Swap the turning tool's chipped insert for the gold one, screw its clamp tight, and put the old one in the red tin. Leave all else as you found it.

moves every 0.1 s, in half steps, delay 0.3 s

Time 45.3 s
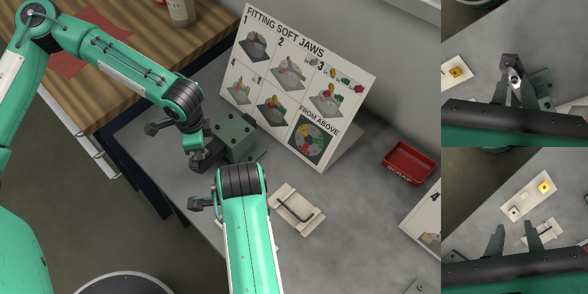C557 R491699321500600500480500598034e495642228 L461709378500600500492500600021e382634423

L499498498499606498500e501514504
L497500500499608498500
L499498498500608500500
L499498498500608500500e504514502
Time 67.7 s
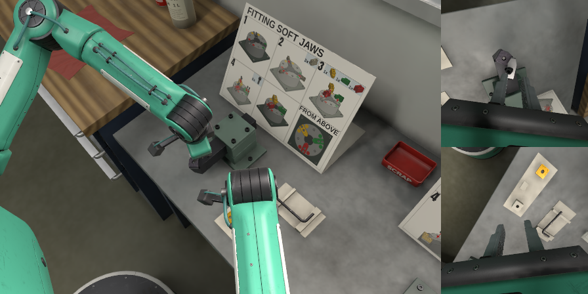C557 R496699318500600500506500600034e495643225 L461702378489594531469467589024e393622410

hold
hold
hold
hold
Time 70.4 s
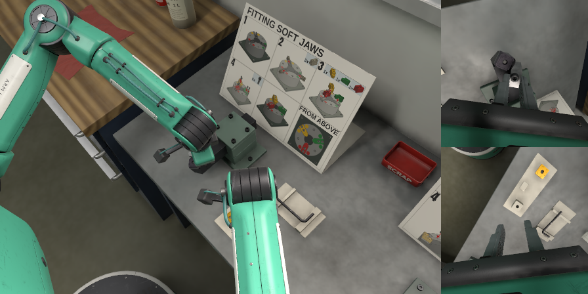C557 R496699318500600500506500600034e495643225 L461709380488593533473464589017e396625410

R440500583 L424488562483478490500e399510561
R439500586 L421492565483478490500e391514557
R440502580 L421492562484478492500e385524554
R441502577 L423490561484476492500e383532548
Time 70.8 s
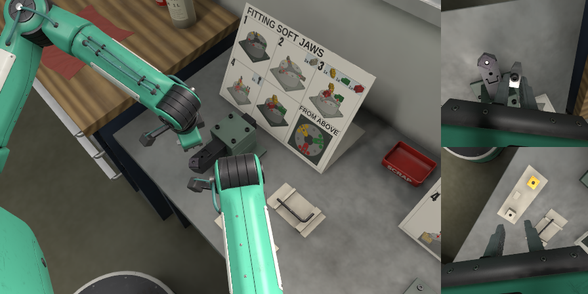C557 R489699327500600500506500600034e494641233 L452701387490596526463472589017e384623417

R442502576502500499500 L424490562486476491500e383538541
R442502579 L424492562484478489500e381544532
R442502579 L426490561483478490500
R441500577 L429490556484480492500
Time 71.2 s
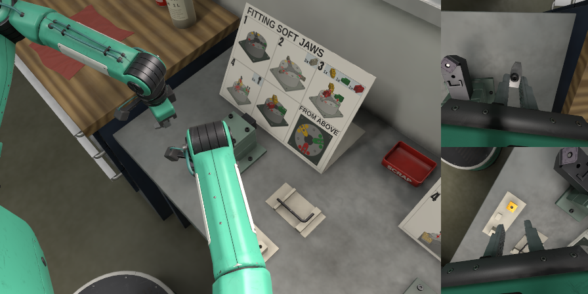C557 R476700345500600500506500600034e491640251 L436700401494599512447486583017e358627429

R444502572 L457492533492488496500
R449506566 L486496508
R465520549
R477532532
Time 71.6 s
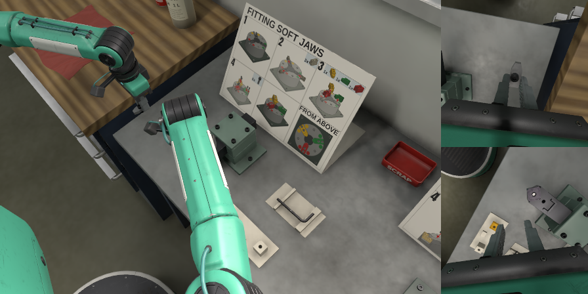C557 R463700363500600500506500600034e484641270 L420699414500600500434500575017e331638434

R486522515
R492506503
hold
hold
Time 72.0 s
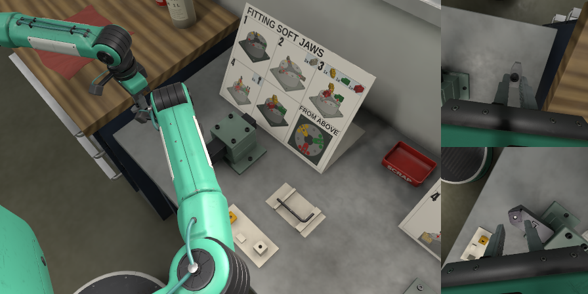C557 R457706373500600500506500600034e478644282 L420699414500600500434500575017e329639434

hold
hold
R499498496
R501498494 L499496496
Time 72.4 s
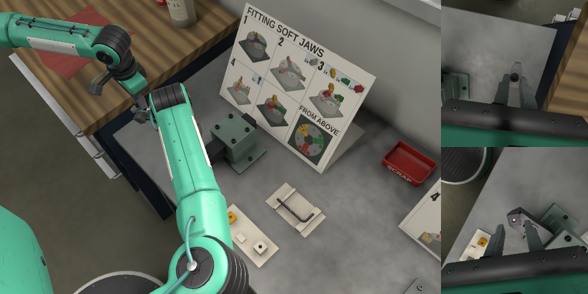C557 R456706373500600500506500600034e478644283 L420699414500600500434500575017e329639434

hold
hold
hold
R498514497
R496528498
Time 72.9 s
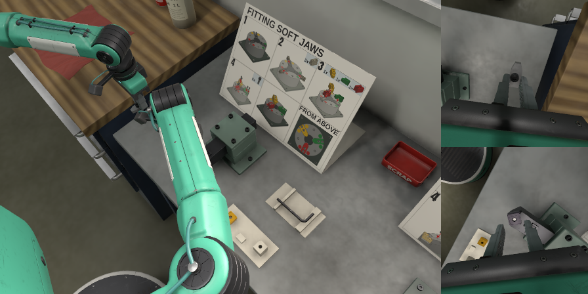C557 R456706373500600500506500600034e478644283 L420699414500600500434500575017e329639434

R498532497
R498528497
R498520497
R499510498
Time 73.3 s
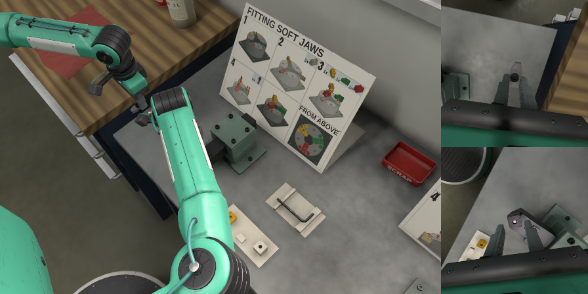C557 R456709373500600500506500600034e478646283 L420699414500600500434500575017e329639434

R500502497
hold
R499498496500500500466
hold
